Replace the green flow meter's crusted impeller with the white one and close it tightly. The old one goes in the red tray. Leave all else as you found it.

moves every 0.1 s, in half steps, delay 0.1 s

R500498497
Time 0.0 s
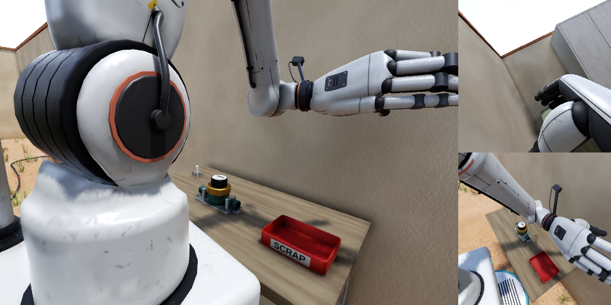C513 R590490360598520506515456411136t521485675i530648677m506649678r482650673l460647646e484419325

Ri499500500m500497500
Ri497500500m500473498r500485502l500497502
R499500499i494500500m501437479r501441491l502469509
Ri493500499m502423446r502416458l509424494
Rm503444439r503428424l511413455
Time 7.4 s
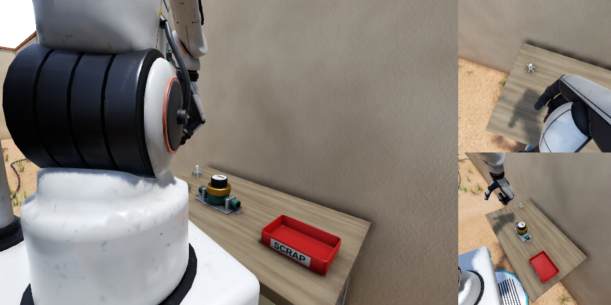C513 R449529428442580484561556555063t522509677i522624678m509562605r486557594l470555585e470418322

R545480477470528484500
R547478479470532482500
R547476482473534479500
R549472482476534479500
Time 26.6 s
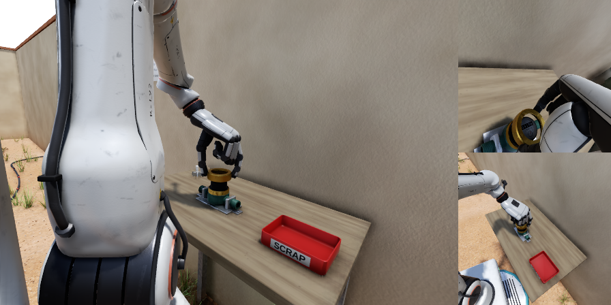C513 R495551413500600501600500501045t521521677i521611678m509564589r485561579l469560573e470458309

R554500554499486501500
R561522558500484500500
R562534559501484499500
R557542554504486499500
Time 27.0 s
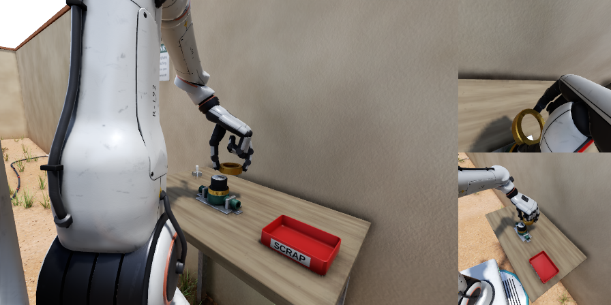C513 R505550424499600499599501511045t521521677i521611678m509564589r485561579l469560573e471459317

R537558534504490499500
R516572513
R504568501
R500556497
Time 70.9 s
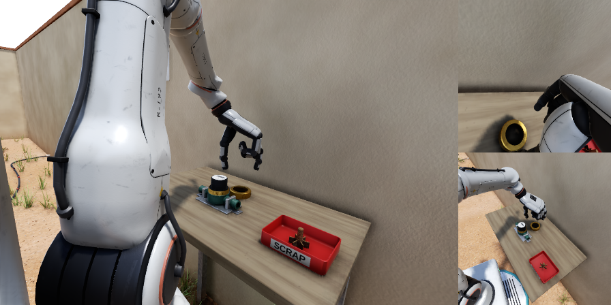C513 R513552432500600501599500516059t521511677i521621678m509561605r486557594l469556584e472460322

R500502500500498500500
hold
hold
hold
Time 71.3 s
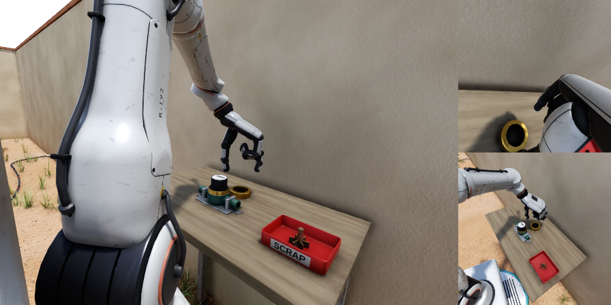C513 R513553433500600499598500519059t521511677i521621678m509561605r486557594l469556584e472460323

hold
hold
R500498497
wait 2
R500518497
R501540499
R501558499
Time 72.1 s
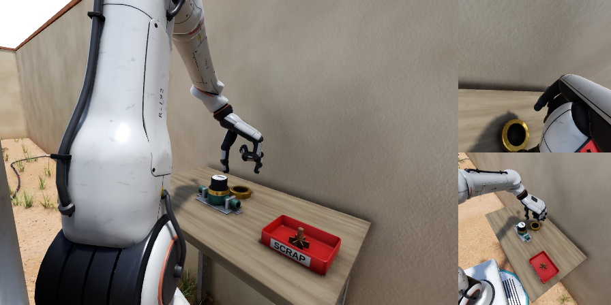C513 R513556433500600499598500519059t521511677i521621678m509561605r486557594l469556584e472460323

R501562499501502499500t500504500i500498500
R500558497t500506500i500496500
R500548497
R500534497t500505500i500496500
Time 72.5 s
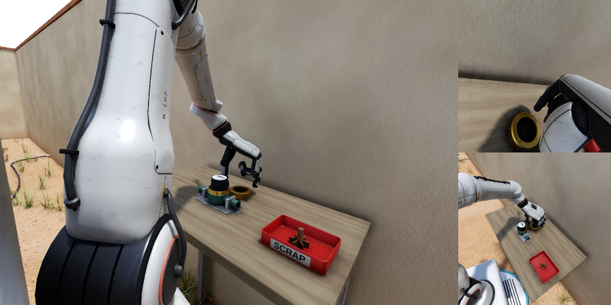C513 R513569433500600500598500518053t522515677i521618678m509561605r486557594l469556584e473462329

R501524499t500504500i500496500
R500512497t500504500i500496500
Rt500499500i500495500
Rt499500500i500499500
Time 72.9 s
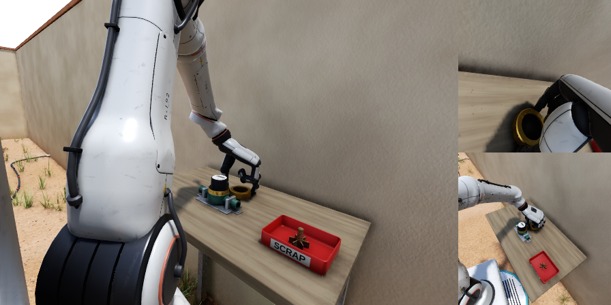C513 R513574433500600500598500518048t522519677i521614678m509561605r486557594l469556584e473462331

Rt500513499i501486499m500500498r500501498l501500498
Rt502528496i503474496m500500495r500500496l501501496
Rt503538493i504464492r500500496
R500494500m500500495r500500496l501501496
R500476500t503538492i504463491m501500496r500500496l501501497
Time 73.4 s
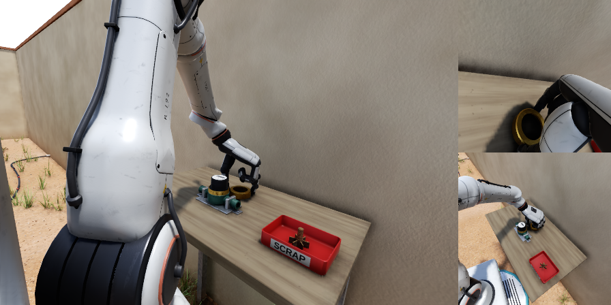C513 R513574433500600500598500518045t521521677i522611678m509561601r486557590l470557581e473462331

R501454499t503539492m501500496r500500496l501501497
R501430499i503464492m500500496r500501496l500501497
R499416496m500500496r500501496l500501497
R490410490501502501500m500500496r500501496l500501497
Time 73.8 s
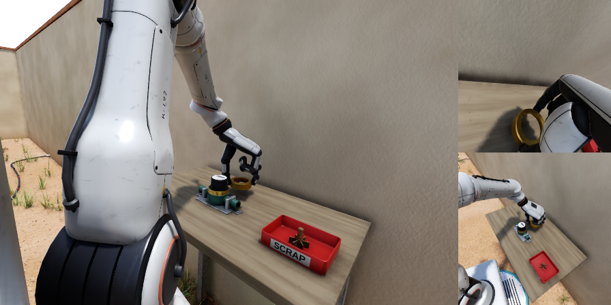C513 R513563433501600500598499518045t521520677i522611678m509562595r486558585l470558576e473461327

R477418477500506500500m500500496r499501496l500501497
R459442456500510500500
R442468439500514500500m500501497r499502498l500501498
R438486432497516500500
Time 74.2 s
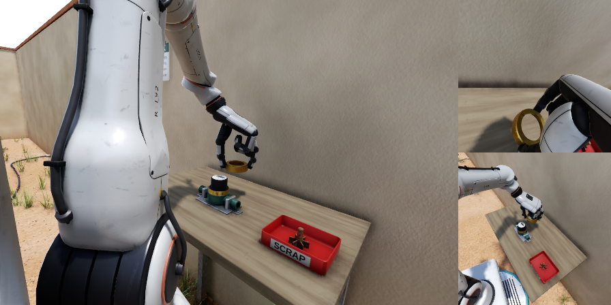C513 R507548426501600501599499512045t522520677i521611678m509562591r486558581l469559573e471459318

R440494438497516500500m500502499r500502499
R455514452499512501500
R472532466497508503500
R487538482
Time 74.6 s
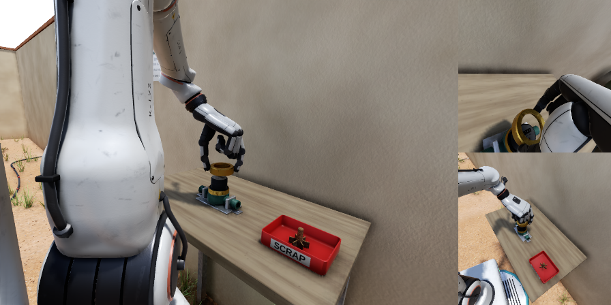C513 R495549414501600501600499502046t522520677i521611678m509564589r486560580l469560572e470458309

R497530494
R500518497
R501504499500500500500
hold
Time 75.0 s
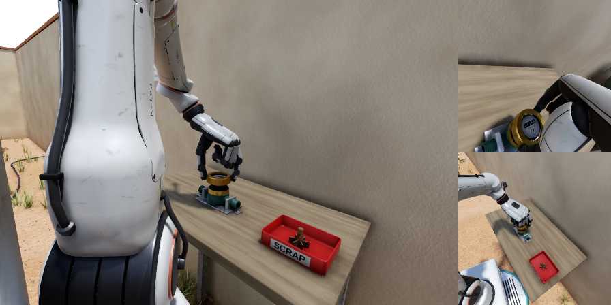C513 R494555413500600500600500501046t522520677i521611678m509564589r486560580l469560572e470458310

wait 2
R500502497
R500508497
R500510497
R500508497
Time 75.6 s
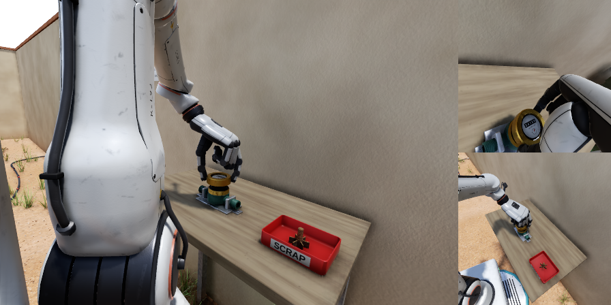C513 R494556413500600500600500501046t522520677i521611678m509564589r486560580l469560572e470459310

R500508497
R501508499
R501508499
R500508497
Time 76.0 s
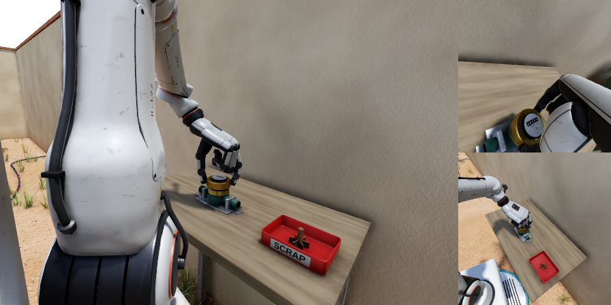C513 R494559413500600500600500501046t522521677i521611678m509564589r486560580l469560572e470459311

R500508497
R500510497
R500510497
R501498499
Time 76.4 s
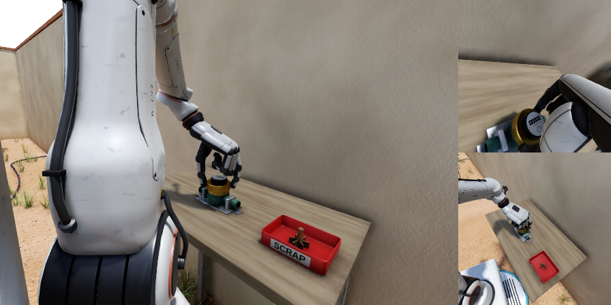C513 R494561413500600500600500500046t522521677i521611678m509564589r486560580l469560572e470459312

Rt501538492i505463492r500501499
R500492497
hold
hold
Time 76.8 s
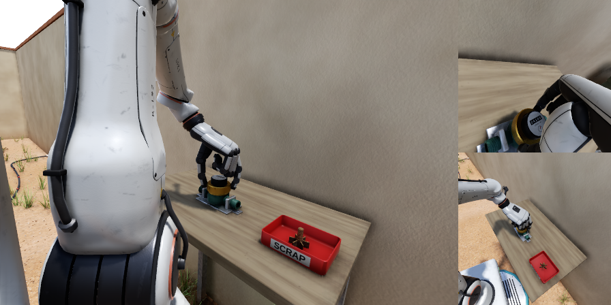C513 R494562413500600500600500500045t522521677i522612678m509564589r486561579l469560572e470459312

hold
R499498499500516500500
R499496499500534500500
R500498497500554500500
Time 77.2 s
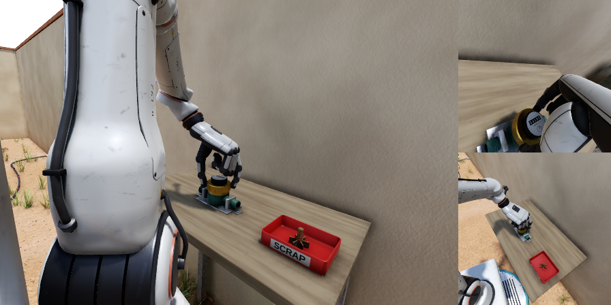C513 R494561413500600500600500496045t520521677i523612678m509564589r486561579l469560572e470459314

R500498497500570500500
R500498500499576499500t505538492
R500502500497572500500t504529495i502472495
R500510503499544501500t501510499i500490499
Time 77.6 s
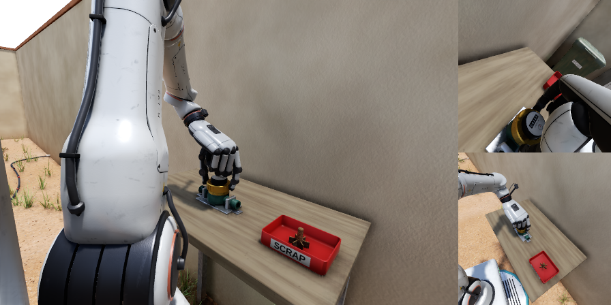C513 R494561413501600501586500450045t520521677i522612678m509564589r486561579l469560572e469462328

R499514504t499500500i500501500
R494508506t499498500
R489506506t500497500i501500500
R470504499500494500500t500496500i501499500
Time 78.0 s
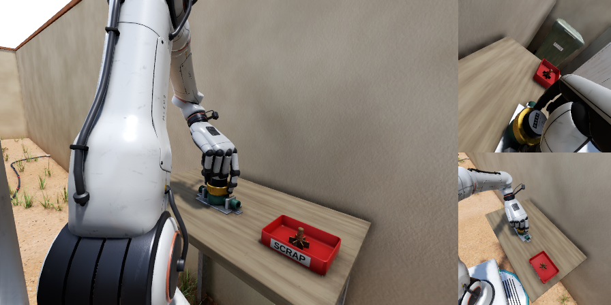C513 R494563414500600500575500434048t520521677i522616678m509564589r486561579l469560572e469464335

R450500490500490500500t500493500i501500500m500499502r500499502l500499502
R443500489500488503500t501492500i499500500m500499508
R448500493500488503500i499495500m500499508r500497508l501497507
R452500503501488501500i500492501m500500509r500498506l502496506
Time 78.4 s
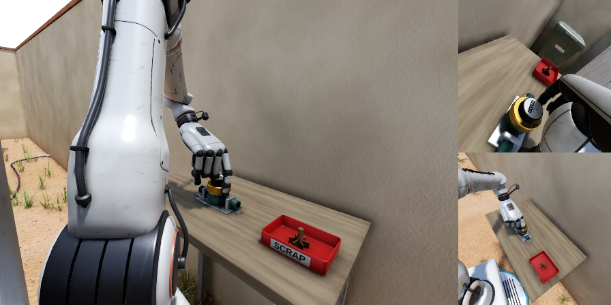C513 R485563412501600499578499438061t520514677i521629677m509563592r486560581l469559573e467463334

R455498511501486501500i501490501m500500508l501498507
R460498523501486501500i502489501m500499507r500500503l500500504
R469498531501486501500t501501500i504490501r500500503l500501504
R482500538500484503500t500501500i504494501l500500503
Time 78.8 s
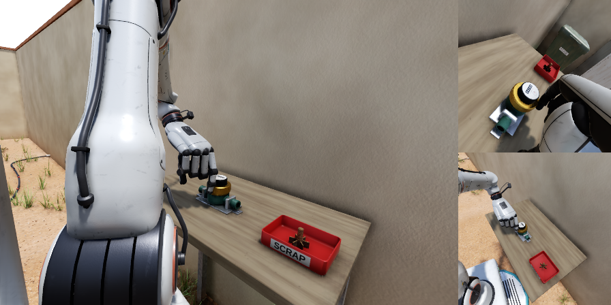C513 R475563414501600500582499443060t521511676i518623678m509562603r486558588l469556581e464464334

R492500540500484503500i504498501r500500503
R503502540501486501500i503502500r500500503l501499501
R511502537501486501500i503505500
R523502531501484501500i502507500r500499502
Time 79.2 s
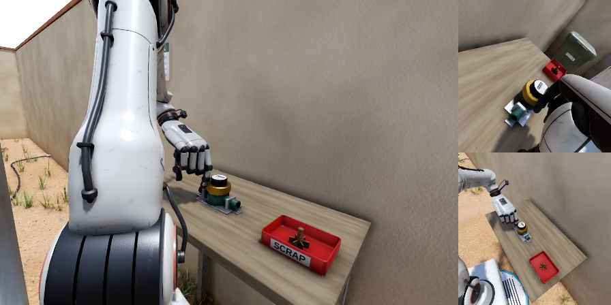C513 R472563422501600499587499451055t521512676i522614678m509561605r486558592l469556584e462466339

R531500525501486501500i501510500
R538500515501488501500i500511500
R542500506501488501500i499513499
R544500493501488501500i498514499
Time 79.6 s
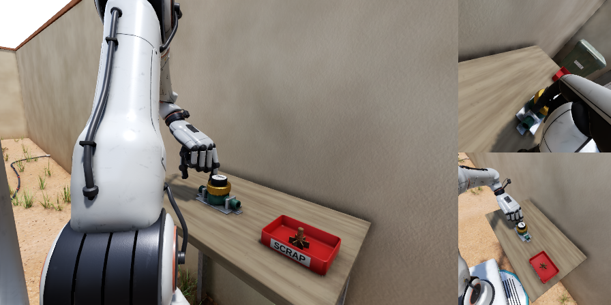C513 R477563429501600499591499459055t521512677i524615679m509561605r486557594l470555584e463467342

R544500482501490501500i497515499
R540500469500490500500i497512499
R532500459500490500500
R524500453500492500500i496503499
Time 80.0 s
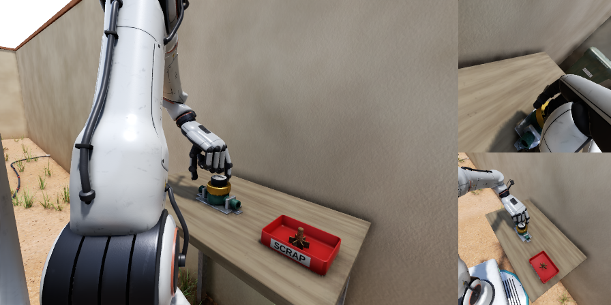C513 R486563427500600500595500469061t521512677i525628678m509561605r486557594l470555584e466464336

R515498450500492500500i495498500
R504498448499490499500i495495500
R496498448499490499500i497493501
R484500451500490500500i498491501
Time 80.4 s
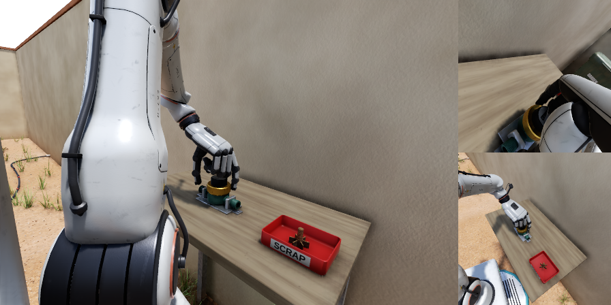C513 R490563417500600500597500476064t521512676i520632677m509561605r486557594l470555584e468461325

R474498455500490500500i500490501
R466498463499490499500i501489501
R460500472497488500500i502489501
R456498485499488501500i503489501
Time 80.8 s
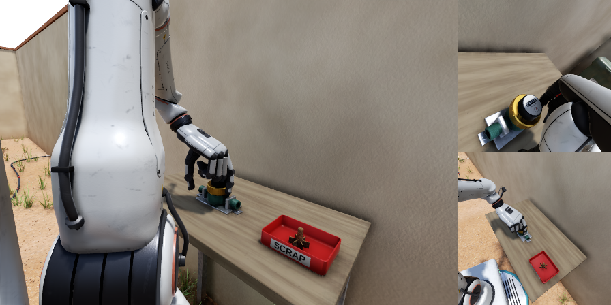C513 R485563407501600500599500483062t521512676i518629677m509561605r486557594l470555584e469459315

R455498494501488501500i504489500
R456498507500486500500i504490500
R462498518499484501500i505492500
R469500528499484501500i504498501
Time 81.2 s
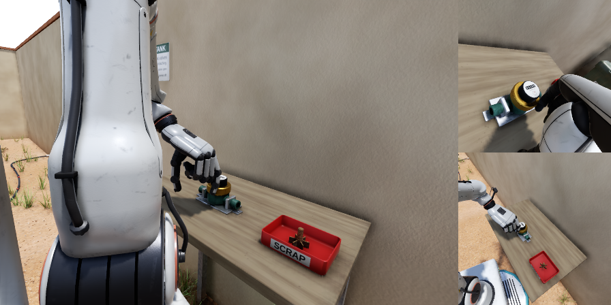C513 R476563405501600500600499491056t521512676i519618677m509561605r486557594l470555584e468459312

R477500534500486503500i504502501
R489500537500486503500i503505501
R499500538501486501500i502507500
R510500535501486501500i500509500
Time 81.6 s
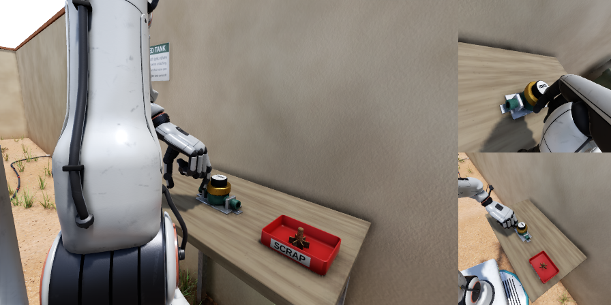C513 R470563412501600500600499500054t521512677i523613678m509561605r486557594l470555584e466459317

R520500534501486501500i499511500
R530500527501486501500i499512500
R540502520501488501500i498513499
R545502508500490500500i497514499
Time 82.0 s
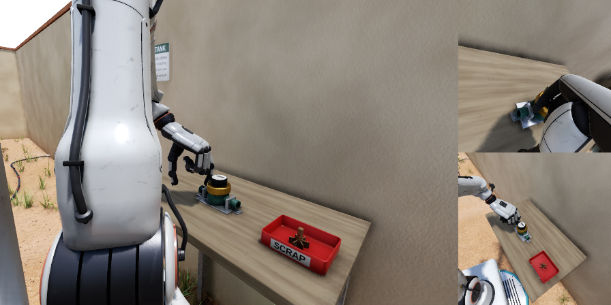C513 R473563420500600500600500510055t521512677i524615679m509561605r486557594l470555584e466460319

R547502496500490500500i497514499
R547500484500490500500i496511499
R545500474500492500500
R540500466500492500500i495499499
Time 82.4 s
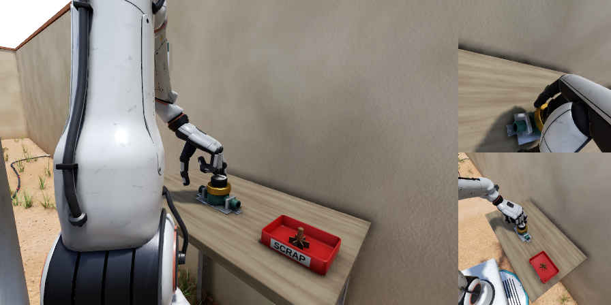C513 R482563421500600499598500519063t521512677i524631678m509561605r486557594l470555584e468459316

R532498459501492499500i496496500
R523498452501490499500i497494500
R514500449500490500500i499492500
R503500449500490500500i500491501
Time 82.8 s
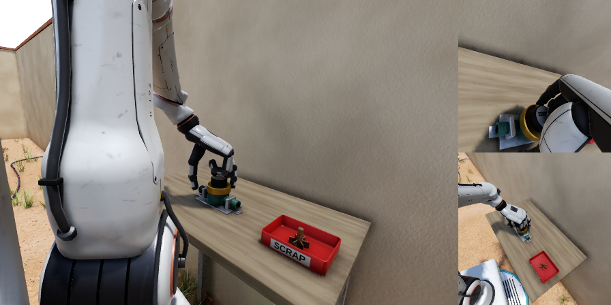C513 R489563413500600500596500527063t521512676i519632677m509561605r486557594l470555584e471458305

R491500449500490500500i501490501
R482498453499488499500i502489501
R473500459499488499500i503488501
R465500470499488501500i503488501
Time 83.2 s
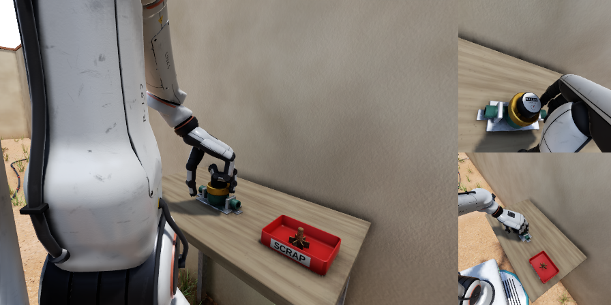C513 R489563403500600500594500534062t521512676i518629677m509561605r486557594l470555584e472459292

R458498480499488501500i504488501
R456498493500486500500
R456498504499484501500i505494501
R460500514499484501500i504500501
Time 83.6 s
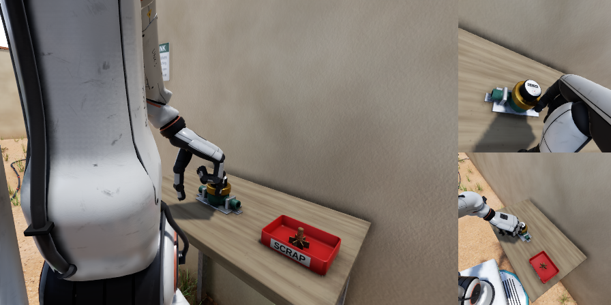C513 R481563397501600500592499540055t521512676i520615678m509561605r486557594l470555584e475460287

R463500526499484501500i503504500
R459500544500486503500i501506500
R459500561500486503500i500508500
R493500575500486503500i500508500
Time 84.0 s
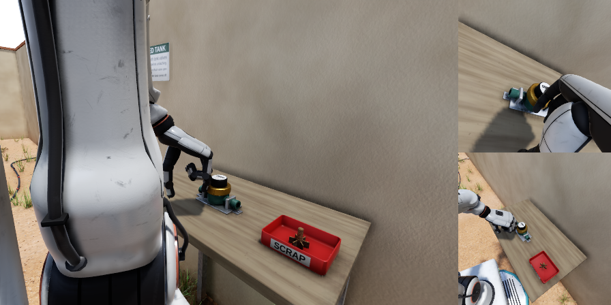C513 R472563403501600500587499549055t521512677i523615678m509561605r486557594l470555584e475459292

R535500575500488503500i498503500
R572500555501488501500
R592500527503488500500
R598498487503488500500
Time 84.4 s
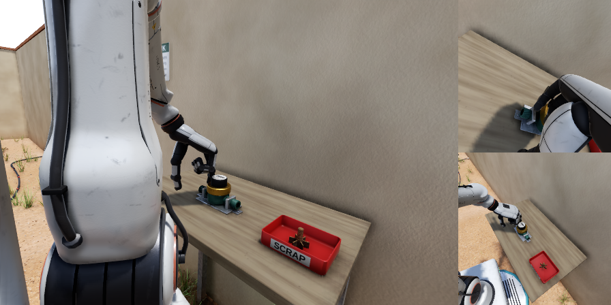C513 R477564418500600498583501556058t521512676i522622678m509561605r486557594l470555584e471458303

R585496460503490500500t500503500i500498500
R552496465504494499500t500506500i500496500
R517498483
Rt500505500i500496500
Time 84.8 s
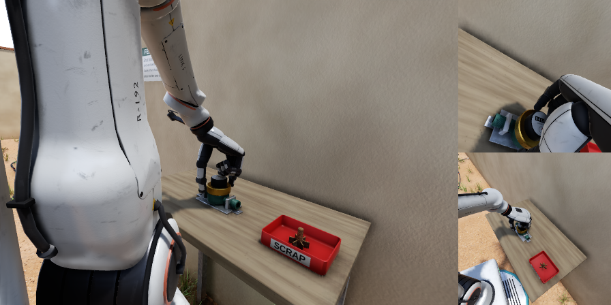C513 R494563414499600500578501562055t521515677i521620678m509561605r486557594l470555584e470459294

Rt500504500i500496500
Rt500504500i500496500
Rt500504500i500495500
Rt500505500i500494500
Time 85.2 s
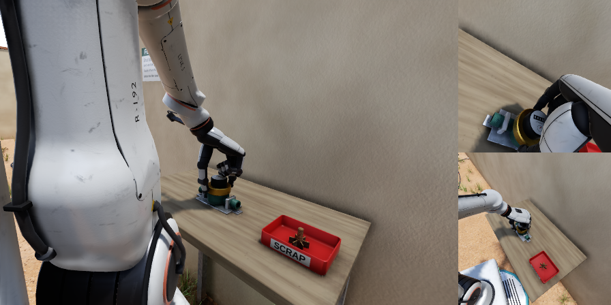C513 R494563414500600500578500562047t521520677i521615678m509561605r486557594l470555584e471459294

Rt501518498i501481498m500500497r500501497l500501497
R501500499500504500500t502532494i503468494m500499495r500500496l501500496
R501500499500532500500t503536493i504464493r500500496l501501496
R501498499500562500500t503538492i504462492m500500495r500500496l501501496
R501498499499574499500m500500495r499500496
R501498499499576499500r499500496l500501497
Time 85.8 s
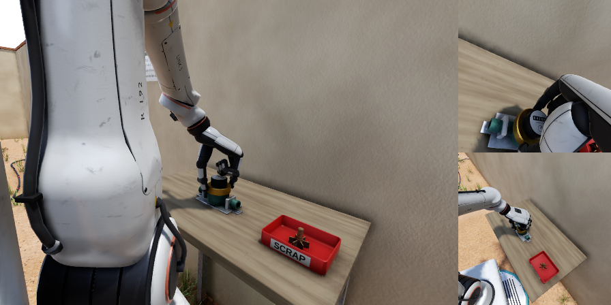C513 R494563413500600500591500542044t521522677i522613678m509561600r486557589l470556580e471458300

R501498499499576499500m500500496r500501496l500501497
R501498499499576499500m500500496r500501496l500501497
R501498499499576499500
R500498497497574500500m500501497r500501497l500501497
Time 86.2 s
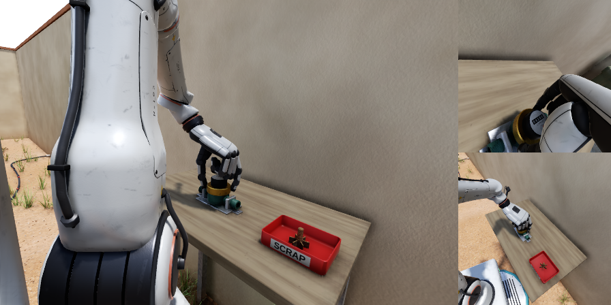C513 R494563414500600501599500484044t522522677i522613678m509561594r486558584l470558576e469459318

R500496497497576500500
R499496499499574499500m500502498r500502498l500501498
R500496497499574499500
R500496497497574500500m500502498r499502499
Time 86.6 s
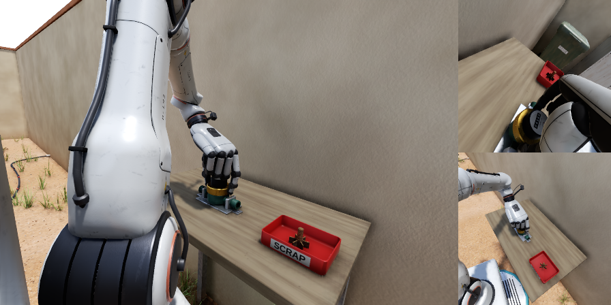C513 R494564414500600501574500433044t522522677i522613678m509562591r486559581l469559573e469464335

R499496499499576501500
R497496497499574501500
R496496496497576500500
R496496496497572500500
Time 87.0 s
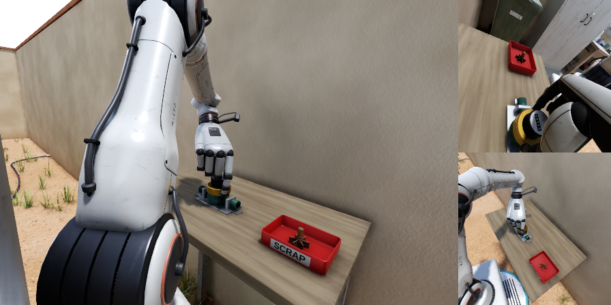C513 R495564414500600501526501403045t518522676i523613678m509564589r486560580l469559572e474469346

R499496496500554500500t509537492r500501499
R499496496501538501500t515537492
R500496497501530501500t519537493
R504496499501528501500
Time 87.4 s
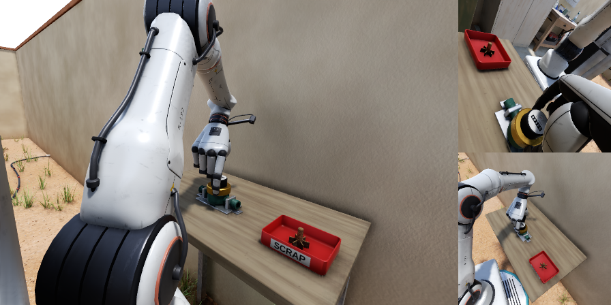C513 R493564414500600499485500401043t510523676i524611678m509564589r486561580l469559572e478471350

R507496499501528499500t520537492i501465492
R510496496501526499500
Rt522536492i502467492
R503498497500494500500t513535493i503467492
